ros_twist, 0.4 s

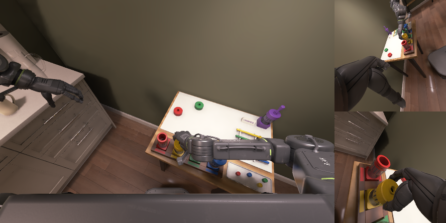R 345 -58 966, -1 0 -100, 89 45 -1, 51, tips 3 9 104, 22 71 105, 7 73 105, -8 36 47, -18 35 43. L 436 392 1168, 0 1 -100, -26 97 1, 81, tips 13 10 103, 18 -89 104, 3 -90 105, -11 -90 102, -24 -88 86. Base. Head 0 55. Camera 123 3 1558, 57 0 -82, 0 -100 0

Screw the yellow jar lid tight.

right_twist: {linear: {x: 0.000, y: -0.001, z: 0.000}, angular: {x: 0.00, y: -0.01, z: -0.01}}
right_gripper: {position: 0.036}
right_thumb: {thumb_x: 0.011, thumb_y: 0.004, thumb_z: -0.003}
right_index: {index_x: 0.001, index_y: -0.003, index_z: 0.000}
right_middle: {middle_x: -0.003, middle_y: -0.001, middle_z: -0.001}
right_ring: {ring_x: 0.000, ring_y: 0.000, ring_z: 0.000}
right_little: {little_x: 0.000, little_y: 0.000, little_z: 0.000}
left_twist: {linear: {x: 0.001, y: -0.001, z: 0.000}, angular: {x: 0.00, y: 0.00, z: 0.00}}
left_gripper: {position: 0.081}
left_thumb: {thumb_x: 0.000, thumb_y: 0.000, thumb_z: 0.000}
left_index: {index_x: 0.000, index_y: 0.000, index_z: 0.000}
left_middle: {middle_x: 0.000, middle_y: 0.000, middle_z: 0.000}
left_ring: {ring_x: 0.000, ring_y: 0.000, ring_z: 0.000}
left_little: {little_x: 0.000, little_y: 0.000, little_z: 0.000}
cmd_vel: {linear: {x: 0.000, y: 0.000}, angular: {z: 0.000}}
head: {pan: 0.00, tilt: 0.00}
